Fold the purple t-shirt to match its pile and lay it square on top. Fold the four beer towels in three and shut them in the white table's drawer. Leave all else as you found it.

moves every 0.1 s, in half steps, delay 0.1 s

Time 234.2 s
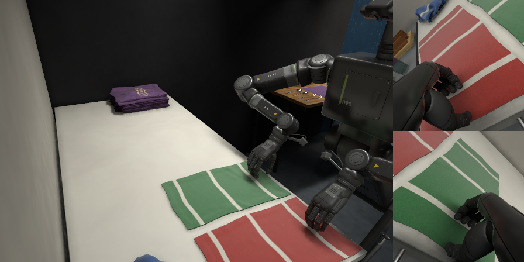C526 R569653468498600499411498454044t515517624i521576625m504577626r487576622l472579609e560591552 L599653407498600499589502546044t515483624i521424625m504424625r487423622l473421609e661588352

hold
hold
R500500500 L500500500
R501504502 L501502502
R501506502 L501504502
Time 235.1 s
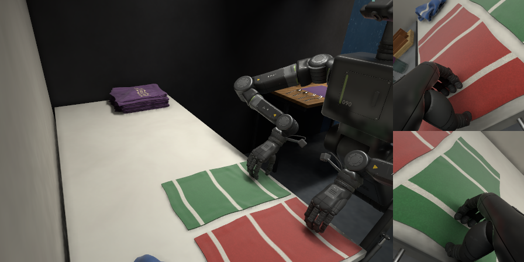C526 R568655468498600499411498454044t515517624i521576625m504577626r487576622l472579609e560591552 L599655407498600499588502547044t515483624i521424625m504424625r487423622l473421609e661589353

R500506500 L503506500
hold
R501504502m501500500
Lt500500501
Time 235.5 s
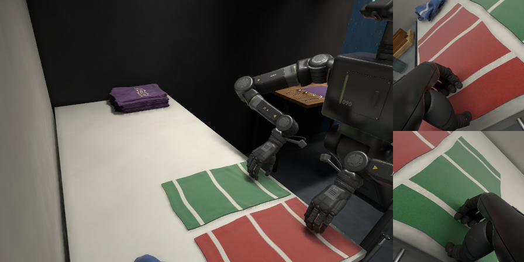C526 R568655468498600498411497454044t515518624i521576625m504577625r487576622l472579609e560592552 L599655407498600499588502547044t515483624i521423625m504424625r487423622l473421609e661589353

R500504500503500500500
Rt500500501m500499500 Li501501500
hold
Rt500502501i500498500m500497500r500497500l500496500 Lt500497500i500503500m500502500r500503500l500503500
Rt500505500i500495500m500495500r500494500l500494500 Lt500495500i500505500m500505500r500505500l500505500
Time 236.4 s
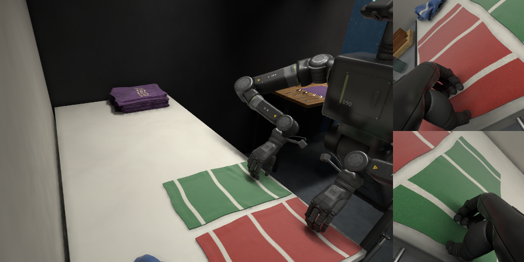C526 R568655468498600500411498454035t515521625i521571625m504571625r487570622l472572609e560592551 L599655407498600499588502547036t515480625i521429625m504428625r487429622l473427609e661589353

Rt500507500i500495500m500495500r500494500l500495500 L499504498t500494499i500505500m500505500r500505500l500505500
Rt500507499i500495500m500494500r500494500l500495500 Lt500494499i500505500m500505500r500505500l500505500
R500504500t501507499i500495500m500494500r500494500l500496500 Lt500494500i500505500m500505500r500505500l500505500
Rt501507500i500495500m500494500r500494500l500495500 Li500505500m500505500r500506500l500505500
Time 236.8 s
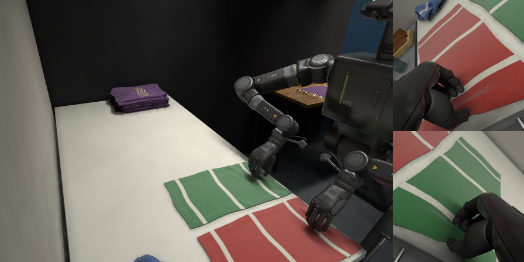C526 R568655468498600500411498454024t514527625i521565625m504566626r487563622l472565609e560592551 L599655407498600499588502547026t515475624i521434625m504434625r487435622l473433609e661589353

R501504502i500495500m500494500r500494500l500496500 L503506500t501496500i500505500m500505500r500506500l500505500
Rt500504500i500495500m500494500r500494500l500496500 Lt501494500i500505500m500505500r500506500l500505500
Rt500506500i500495500m500494500r500494499l500496500 L502504499t501494500i500506500m500505500r500506500l500505500
R500506500t500507500i500494500m500494500r500494499l500496500 Lt500494500i500506500m500505500r500506500l500505500
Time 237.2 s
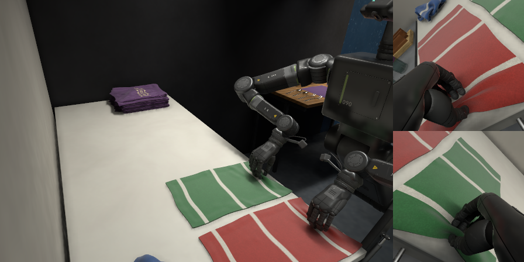C526 R569655468498600499411498454012t515532625i521559626m504559626r487555622l472560609e560592551 L599655407498600499588502547016t515471625i521440626m504440625r487443622l472440609e661589353

Rt500507499i500494499m500493499r500494500l500495500 L500506500t500494500i500506500m500505500r500506500l500505500
Rt500502499i500492499m500493499l500495500 Lt500493500i500507500m500505500r500506500l500505500
R498506501i500492499m500493499l500495500 Lt500497499i500508499m500506500r500505500l500505500
Ri500492498m500493499l501495500 L502506499m500506500l500505500
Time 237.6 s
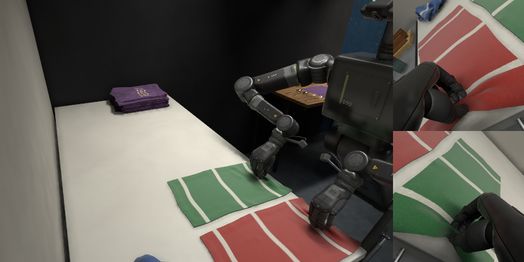C526 R568655468498600499411498454006t514534625i521556626m504553626r487548622l472554609e560592551 L599655407498600499588502547009t514468626i522444627m504445626r487450622l472446609e661589353

R500504503t501510498m500497499 Li499504498m500506499
Rt503524492i499488495m500495496 Lt501488497i499508497m500502498
Rt505535485i498482492m501492495l500499500 L503504500t502475492i498514495m500504497
R501506502t506538481i497479490m501489494 Lt504463484i498519491m501507495
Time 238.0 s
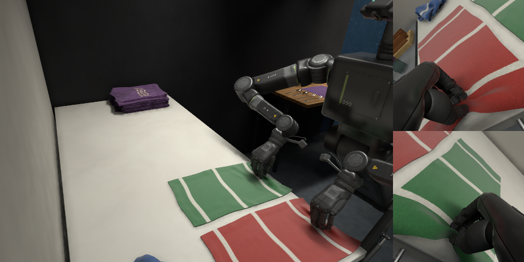C526 R568655468498600499411498454002t514535625i522553626m504551626r487547622l473549609e560592552 L598655407498600499588502547005t515469625i521449626m504450626r487453622l472451609e661589353

Lt505461481i498520490m501508495
L502506499
Ri497478490 Lt506463482
hold
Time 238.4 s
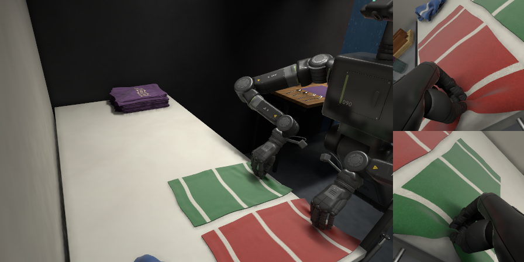C526 R569655468498600499411498454000t514537624i522553626m503551626r487547622l472549609e560592552 L599655407498600499588502547000t513464624i520450625m505449625r487453622l472451609e661589353

hold
Rt506537482 Lm500510495
Rm502488494
Li498521490
hold
R498504501i497477489
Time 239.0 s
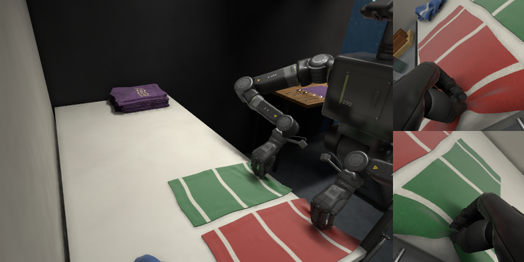C526 R569655468498600499411498454000t513537624i521553626m501551626r487547622l472549609e560592551 L599655407498600499588502547000t513464624i521450626m503449625r487453622l472451609e661589353

hold
Lm502510495
hold
hold
R498506501 Lm500511495
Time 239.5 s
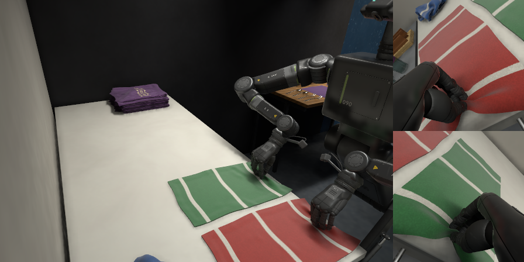C526 R568655468498600499411498454000t513537624i522553626m501551626r487547622l472549609e560592551 L599655407498600499588502547000t514464624i522450626m505448625r487453622l472451609e661589353

hold
Lt506463482
hold
hold
Li496522489
Lm502511495
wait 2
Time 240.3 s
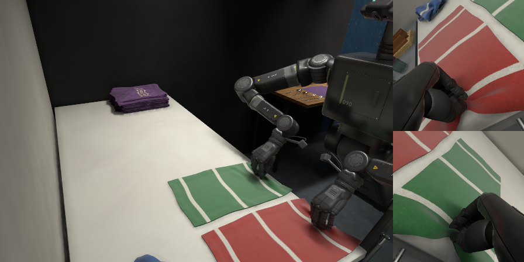C526 R568655468498600499411498454000t513537624i522553626m501551626r487547622l472549609e560592551 L599655407498600499588503547000t514464624i522450626m502450625r487453622l472451609e661589353

R498498501 L500500500t506462482
R498490501 L500492500
R497482500499502498500 L499482498502502499500
R496472498500502497500 L496472498
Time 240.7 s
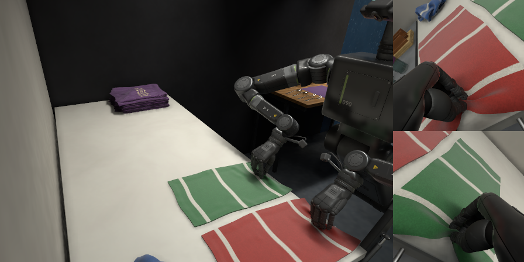C526 R568654468498600500411498454000t513537624i523553626m501551626r487547622l472549609e560592552 L599654407498600499588502547000t514463625i522450626m502450626r487453622l472451609e661589353

R492464497502500496500 L493464495502500496500
R488458495503500495500 L489460494502500493500
R481458493502500493500 L482458492503500492500
R477460491503500492500 L477460491505500490500
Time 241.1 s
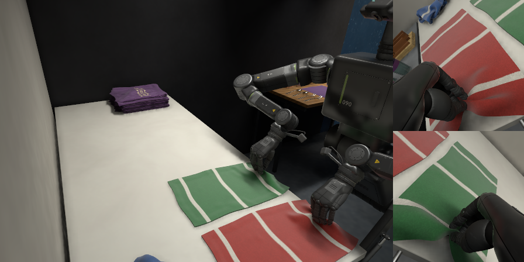C526 R567648468501600501411501454000t513537624i523553626m501551626r487547622l472549609e559588552 L597648406501600500589499546000t514463625i522450626m501450626r487453622l472451609e661585351

R471464488505500490500e485466492 L471464488505500490500e483466496
R468468485506500489500 L468470485505500490500
R466474485506500489500 L467474483505500490500
R466480485504500489500 L466480482505500490500
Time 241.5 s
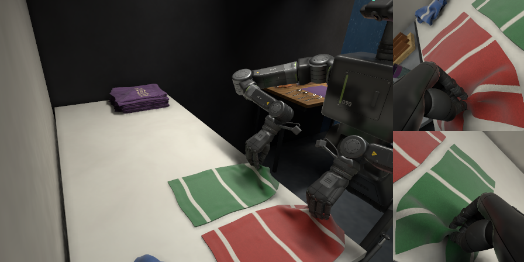C526 R561640465507600504411508455000t513537624i523553626m501551626r487547622l472549609e556582550 L592640404508600504588492546000t514463625i522450626m501450626r487453622l472451609e658579351

R466484485503500492500i496478490 L467486483505500490500
R471490488505500493500 L473490487505500493500
R478492490503500495500 L478492490503500495500
R485494492 L485494492
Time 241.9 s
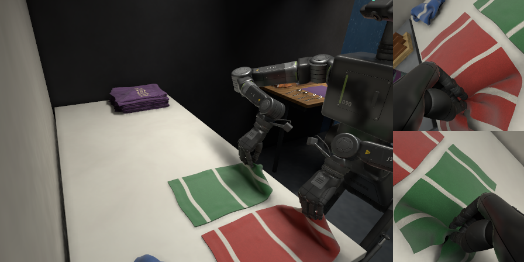C526 R554637462514599507412516455000t513537624i523553626m501551626r487547622l472549609e554579548 L585638401514599507588484545000t514463625i522450626m502450626r487453622l472451609e655576351

L493496495m503511494
hold
R501498502 L501498502500500500500t506462481
hold
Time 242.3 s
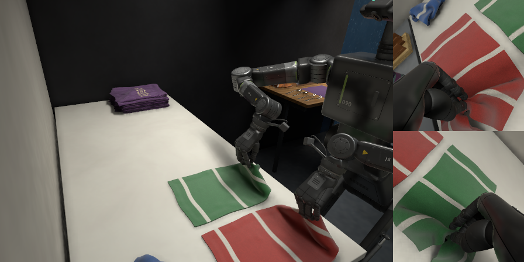C526 R552637461515598508412517455000t513537624i523552626m501550626r487547622l472549609e554578547 L583637399515598508587483545000t514463625i522450626m502450626r487453622l472451609e654575351

hold
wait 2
R504500502 L503498500
hold
hold
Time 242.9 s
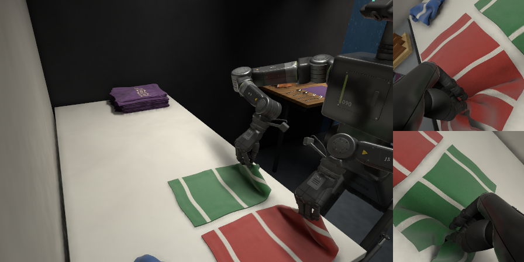C526 R552637461515599508412517455000t513537624i523552626m501550626r487547622l472549609e554578547 L583637399516598508587482545000t514463625i522450626m502450626r487453622l472451609e654575351

hold
R508498503 L508498503
R515498505498500501500 L514500507500500503500
R522500510498500504500 L522502510497500505500
R529502512498500507500 L529504515497500505500
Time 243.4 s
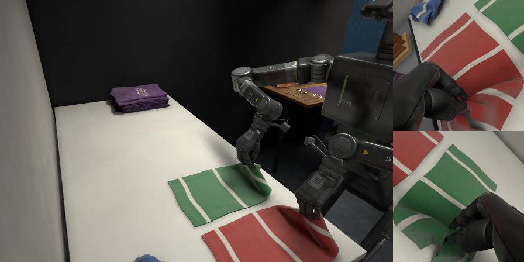C526 R553637462515599507412517455000t513537624i523552626m501550626r487547622l472549609e554579548 L584637400515599508588483545000t514463625i522450626m502450626r487453622l472451609e654576351

R534506515497498508500 L533506517495500507500e510504496
R537512515495498510500 L536510517495500510500
R536516514495500510500e506512510 L536516517495500510500
R533520514495500510500 L533520517495500510500
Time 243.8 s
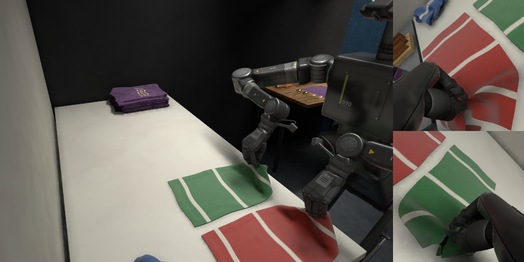C526 R560639464509599505412510454000t513537624i523553626m501551626r487547622l472549609e556581550 L590639403509599505588490546000t514463625i522450626m502450626r487453622l472451609e657577350

R530528513495500510500 L530526513495500510500
R529534512497500508500 L527534513497500508500
R525536510495500507500 L523536512497500508500
R521536509497500505500 L521536509495500507500
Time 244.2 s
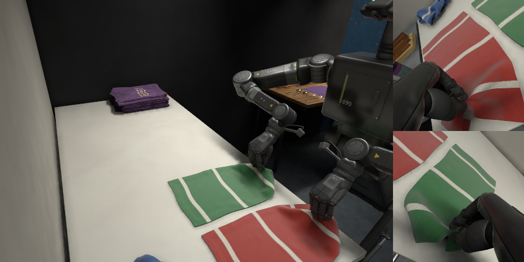C526 R566645467502600502411503454000t513537624i523553626m501551626r487547622l472549609e558586551 L596645406503600501589497546000t514463625i522450626m502450626r487453622l472451609e660582351

R515534508498500504500 L517532507497500505500
R510528505498500504500 L511528506
R505522503 L507522505
R504514502 L504514502498500501500
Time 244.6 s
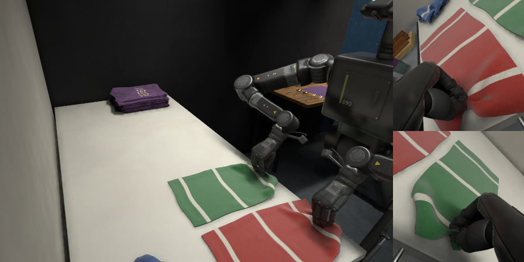C526 R569652468499600499411499454000t513537624i523553626m501551626r487547622l472549609e560591552 L599652407499600499589501546000t514463625i522450626m502450626r487453622l472451609e662588352

R503508500 L503508500e497500500
R501504502
Re496496498
hold
